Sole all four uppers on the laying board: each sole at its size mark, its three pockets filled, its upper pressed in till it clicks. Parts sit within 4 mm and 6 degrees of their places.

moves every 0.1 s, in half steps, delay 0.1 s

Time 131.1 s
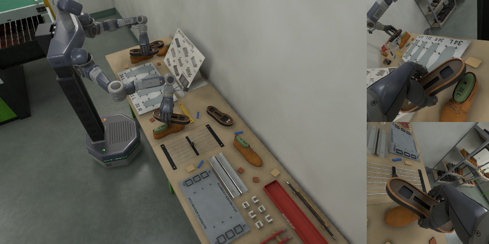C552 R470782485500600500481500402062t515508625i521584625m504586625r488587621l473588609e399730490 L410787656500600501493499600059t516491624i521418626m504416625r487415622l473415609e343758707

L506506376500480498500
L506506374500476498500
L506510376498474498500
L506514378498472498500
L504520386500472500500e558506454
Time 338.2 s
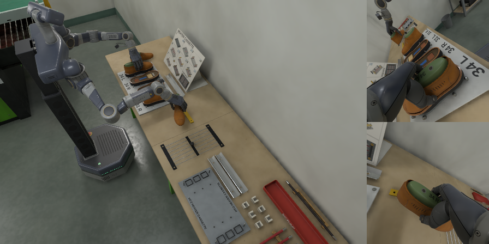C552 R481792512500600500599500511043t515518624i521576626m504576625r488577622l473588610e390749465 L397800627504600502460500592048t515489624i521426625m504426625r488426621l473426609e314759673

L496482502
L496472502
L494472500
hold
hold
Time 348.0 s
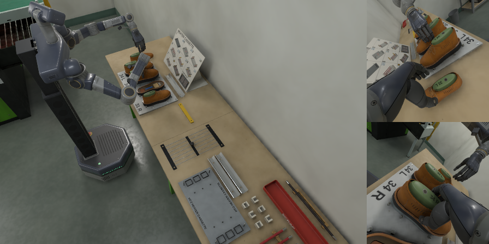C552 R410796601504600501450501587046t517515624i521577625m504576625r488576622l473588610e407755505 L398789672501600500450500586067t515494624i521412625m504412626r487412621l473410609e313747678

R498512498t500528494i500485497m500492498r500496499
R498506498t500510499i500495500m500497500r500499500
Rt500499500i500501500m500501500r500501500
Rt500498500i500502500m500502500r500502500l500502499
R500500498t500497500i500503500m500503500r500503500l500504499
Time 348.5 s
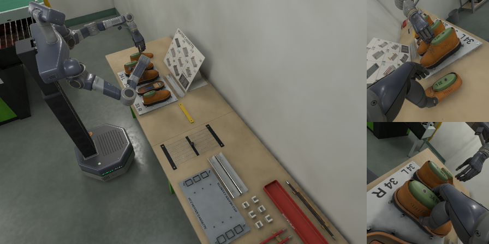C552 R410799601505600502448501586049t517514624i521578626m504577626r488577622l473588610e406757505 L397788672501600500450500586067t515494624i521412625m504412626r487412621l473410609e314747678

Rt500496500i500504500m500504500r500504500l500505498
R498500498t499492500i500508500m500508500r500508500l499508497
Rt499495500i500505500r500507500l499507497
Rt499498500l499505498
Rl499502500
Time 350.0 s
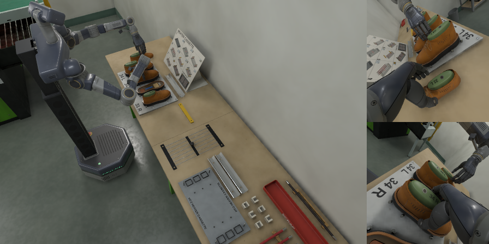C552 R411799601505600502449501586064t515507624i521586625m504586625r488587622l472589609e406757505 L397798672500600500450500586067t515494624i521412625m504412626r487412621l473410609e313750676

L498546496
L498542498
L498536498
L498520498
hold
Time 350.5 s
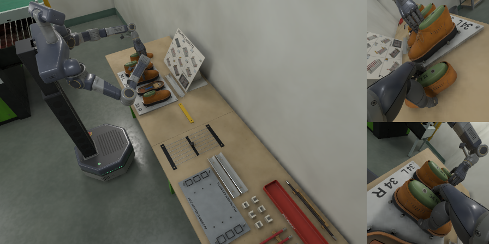C552 R411799601505600502449501586064t515507624i521586625m504586625r488587622l472589609e406757505 L397810671500600500450500586067t515494624i521412625m504412626r487412621l473410609e314757674

hold
Lt500496500i500505500m500504500r500504500l500503500
Lt500495500m500505500r500505500l500504500
Li500506500m500505500r500505500l499504500
Lt500496500i500505500m500505500r500505500l499505500
Lt500496500i500505500m500505500r500505500l500505500
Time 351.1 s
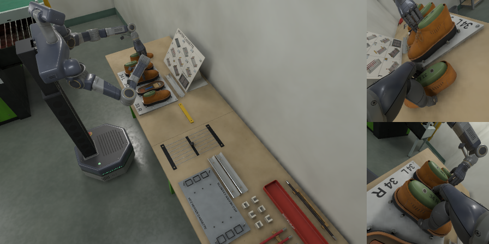C552 R411799601505600502449501586064t515507624i521586625m504586625r488587622l472589609e406757505 L397810671500600500450500586058t515490624i521417625m504417626r487416621l473414609e314757674

Lt500496500i500505500m500506500r500505500l500505500
Lt500496500i500505500m500506500r500505500l500505500
Lt500496500i500505500m500506500r500505500l500505500
Lt500501500i500505500m500501499r500499500l500505500
Lt500493499i500502500m501502499r500501500l500505500
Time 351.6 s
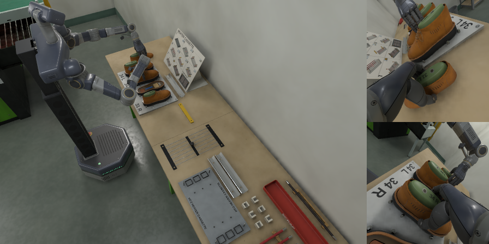C552 R411799601505600502449501586064t515507624i521586625m504586625r488587622l472589609e406757505 L397810671500600500450500586047t515486625i521424625m504425626r487423622l473423609e314757674

Lt501479496i500508498m501505498r500503500
Lt502466492i500514497m500509498r500504499l500501500
Lt502464490i499517496m500510497r500505499l500502500
Lt502464489i499519495m500512497
Li500520495m501513497l500503500
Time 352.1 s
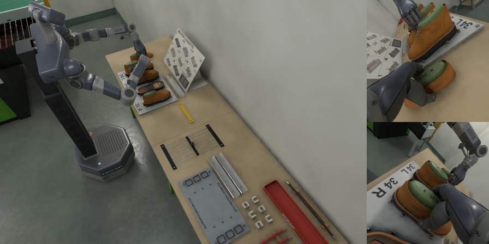C552 R411799601505600502449501586064t515507624i521586625m504586625r488587622l472589609e406757505 L397810671500600500450500586041t516482624i521426625m504426625r487425621l472426609e314757674

Lt501467490i500520495r501505499l501503500
hold
hold
hold
R498474498 L498476498e504482506
R498444498 L498450498
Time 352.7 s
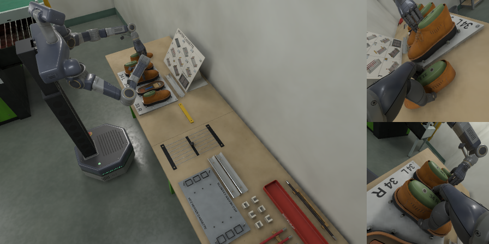C552 R411798601505600502449501586064t515507624i521586625m504586625r488587622l472589609e406757505 L397810671500600500450500586039t517481624i521427625m504427625r488426621l473427609e314757674

R500416492500504500500 L498430498
R502400482500508500500e516450492 L498416494
R516402456500518502500e510450466 L502396486
R528416430500530502500e498462440 L506386470t500466489r500503500
R538438408500542502500e484476420 L514398440500502500500
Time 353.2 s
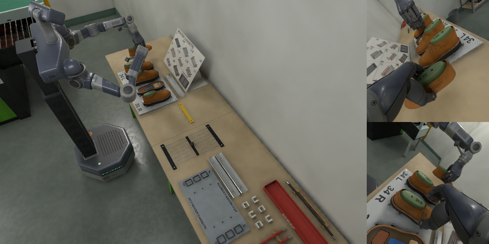C552 R413775595505600502458501591064t515507624i521586625m504586625r488587622l472589609e409746501 L398788670501600500450500586039t517481624i521427625m504427625r488426621l473427609e313748677

R542458396500548504500e472488412 L522420410
R544472390500550504500e462496410 L528446390500504500500e536478490
R546478390500550504500e456498414 L530464384500504500500e542486484
R544482394500550504500e452498422 L532480382500504500500e548490480
R542486400500546504500e452498434 L532488380t499466489r500504499l501502500e552492476
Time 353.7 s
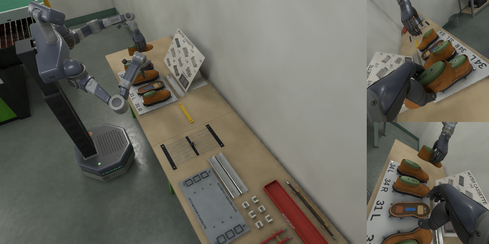C552 R425765566502600500502500600064t515507624i521586625m504586625r488587622l472589609e400743476 L405771644500600501452500588039t516481624i521427625m504427625r488426622l473427609e321741676

R534488420500536502500 L530494380500504500500e554494470
R522492442500526502500 L530496380e558496464
R510496470498514500500 L530502382500504498500e560498458
L532506382e562494452
L530510382500504500500e560496446
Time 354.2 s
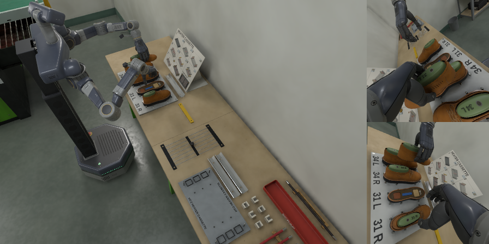C552 R432763550500600500528500596064t515507624i521586625m504586625r488587622l472589609e391743464 L414772611500600501455499589039t516481624i521427625m504427625r488426621l473428609e336739667

R496498502500500500500 L530516384e564498436
L528526386500504498500e556506434
L526540394e548512434
L520566416500502498500e534526442
L514586444e518538456
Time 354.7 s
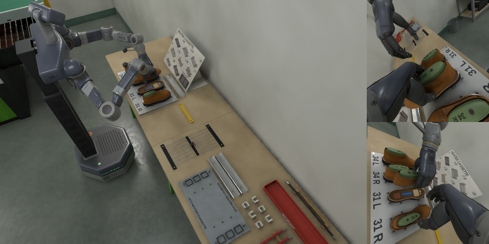C552 R432763550500600500528500596064t515507624i521586625m504586625r488587622l472589609e391742464 L423780580500600502458498591039t516481624i521427625m504427625r488426621l473428609e352739650

L506582476e504542474
L500562496e498532488
L496532502
L496508502
hold
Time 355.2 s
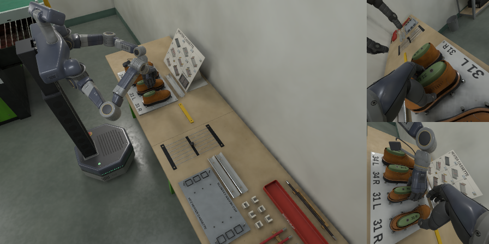C552 R432763551500600500528500596064t515507624i521586625m504586625r488587622l472589609e391742464 L424797574500600502458498591041t516483624i521427625m504427626r488426621l473427609e353748644

Lt499464489i500518496m500511496l500501500
hold
hold
R496500502 L496496502
R496500504 L494494504
hold
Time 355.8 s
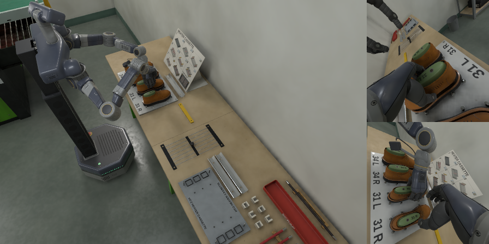C552 R432763550500600500528500596064t515507624i521586625m504586625r488587622l472589609e391743464 L425797575500600502458499591042t516484624i521426625m504426626r488425622l473426609e353748644

R496498502
hold
hold
L498502500
L498508500
L496510502
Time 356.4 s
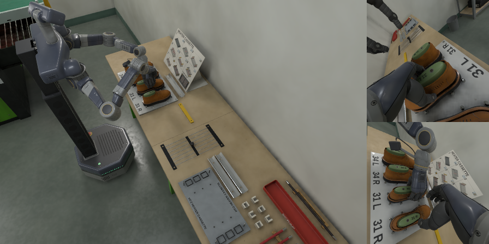C552 R432763551500600500528500596064t515507624i521586625m504586625r488587622l472589609e391743464 L424798575500600502458499591043t516484624i521426625m504426626r488425622l473426609e353748644

L496510502498500498500
L496510502
L496508500
hold
hold
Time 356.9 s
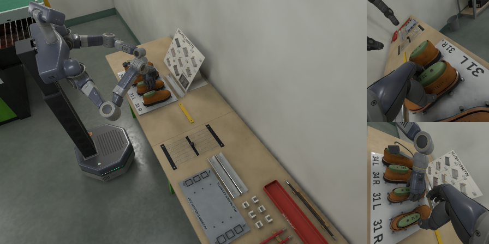C552 R432763551500600500528500596064t515507624i521586625m504586625r488587622l472589609e391743464 L424800575501600501458500591043t516484624i521426625m504426625r488425622l473426609e352750644

hold
L496512502
L496520502r500504500l501501500
L496528502
L496534502
L496536502t503462489i500519495r500505499l499501500
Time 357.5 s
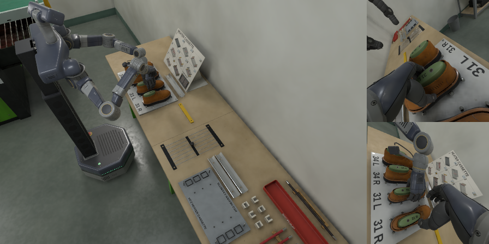C552 R432763551501600500528500596064t515507624i521586625m504586625r488587622l472589609e391743464 L424801575502600500458501591043t515484624i521426625m504427625r488425622l473426609e352751644

hold
hold
L496530502
L496516502
L496500502
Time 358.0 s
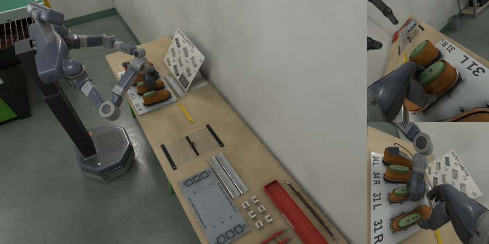C552 R432763551500600500528500596064t515507624i521586625m504586625r488587622l472589609e391743464 L425801575503600501458500591043t516485624i521427625m504427625r488426621l473426609e352751644

L496484502e500488506
L496474502e502482506
L494472500l500502500
hold
hold
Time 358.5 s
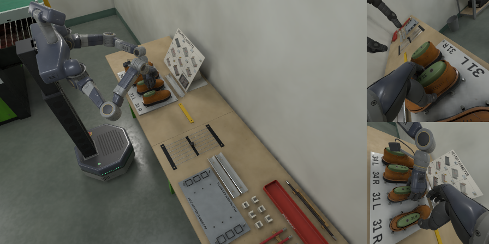C552 R433763551500600500528500596064t515507624i521586625m504586625r488587622l472589609e391742464 L425798575501600501458499591043t517484624i521426625m504427625r488426622l472427609e353749645

hold
hold
hold
hold
hold
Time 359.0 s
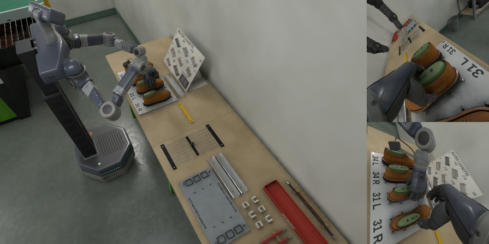C552 R432763551500600500528500596064t515507624i521586625m504586625r488587622l472589609e391742464 L424797575501600501458500591043t517484624i521426625m504427625r488426622l473427609e353749645

L498502500500504498500t500463489r500505499
L498508500500506496500
L498510500
L498510500t500471493i500515497m500509498r500504499
L496506500t500490499i500505499m500503499r500501500l500501500
Lt500501500i500499500m500499500r500499500l500499500
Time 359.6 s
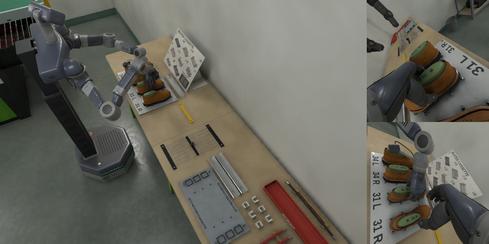C552 R432763551500600500528500596064t515507624i521586625m504586625r488587622l472589609e391742464 L425800575503600501460500592043t517484624i521426625m504427625r488426622l473427609e352750644

Lt500502500i500498500m500498500r500498500l500497500
Lt500503500i500497500m500497500r500497500l500496500
Lt500503500i500496500m500496500r500496500l500495500
Lt499506500i500492500m500492500r500492500l500490500
L498500502t499503500i500494500
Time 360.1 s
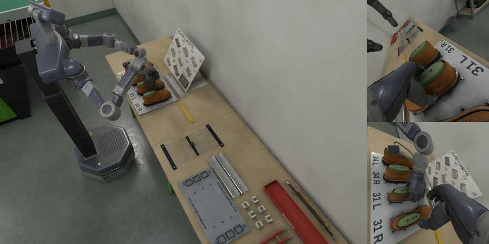C552 R432763551500600500528500596064t515507624i521586625m504586625r488587622l472589609e391742464 L424800575503600501460500592051t517488625i521422625m504423626r488423622l473423609e352750644

Lt499501500
Lt499499500
hold
Lt499499500
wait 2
L496470500
L496440502t500504500i500495500m500495500r500495500l500495499
